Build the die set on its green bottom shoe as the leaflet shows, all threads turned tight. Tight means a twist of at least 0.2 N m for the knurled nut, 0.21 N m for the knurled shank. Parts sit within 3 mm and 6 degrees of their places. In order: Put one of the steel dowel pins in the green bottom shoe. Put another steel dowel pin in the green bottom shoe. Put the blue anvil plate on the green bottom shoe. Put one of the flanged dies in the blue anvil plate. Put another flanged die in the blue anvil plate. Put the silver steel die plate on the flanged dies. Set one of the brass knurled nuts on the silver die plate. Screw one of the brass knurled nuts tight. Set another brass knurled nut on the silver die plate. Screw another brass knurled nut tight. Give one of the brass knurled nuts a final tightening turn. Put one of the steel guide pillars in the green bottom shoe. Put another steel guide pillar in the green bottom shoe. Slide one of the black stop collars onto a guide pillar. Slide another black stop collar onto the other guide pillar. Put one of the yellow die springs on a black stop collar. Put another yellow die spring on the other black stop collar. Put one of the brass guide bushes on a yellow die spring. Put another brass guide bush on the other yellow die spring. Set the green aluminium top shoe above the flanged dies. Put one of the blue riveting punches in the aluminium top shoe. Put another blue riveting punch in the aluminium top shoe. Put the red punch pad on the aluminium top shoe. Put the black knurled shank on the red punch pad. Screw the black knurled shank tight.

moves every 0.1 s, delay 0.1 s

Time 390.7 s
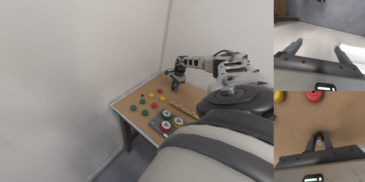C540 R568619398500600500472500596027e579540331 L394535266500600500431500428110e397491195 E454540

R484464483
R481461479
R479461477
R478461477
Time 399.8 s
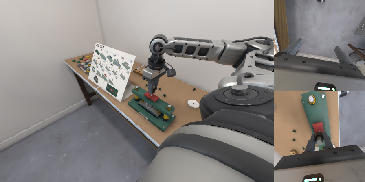C539 R519583348500600500431500428027e587530325 L394535266500600500431500428110e397491195 E454540

R501507500
R500507500500499500500
R500507500
R500508500
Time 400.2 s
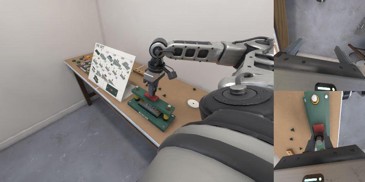C539 R519586348500600500437500423027e587530325 L394535266500600500431500428110e397491195 E454540

R500509500
hold
hold
R500502500
R500496500
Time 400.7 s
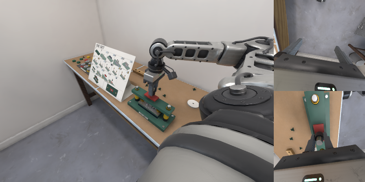C539 R519586348499600501437500423027e588530325 L394535266500600500431500428110e397491195 E454540

R500491500
R500489499
hold
R500498500
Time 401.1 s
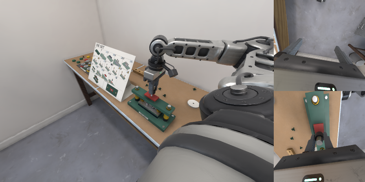C539 R519583348500600500437500423027e587530325 L393535266500600500431500428110e397491195 E454540

hold
hold
R499504500
R499509500
R499508500
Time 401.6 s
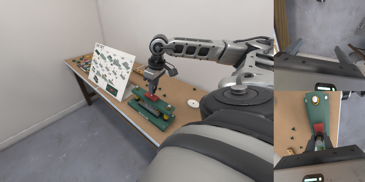C539 R519584348500600500437500423027e587530325 L394535266500600500431500428110e397491195 E454540

R500504500
R500502500
hold
hold
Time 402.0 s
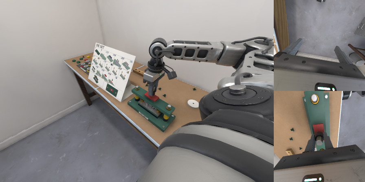C539 R519586348500600500437500423027e587530325 L394535266500600500431500428110e397491195 E454540

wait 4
R501500499
hold
hold
hold
R500501500
R500502500
hold
R501503499
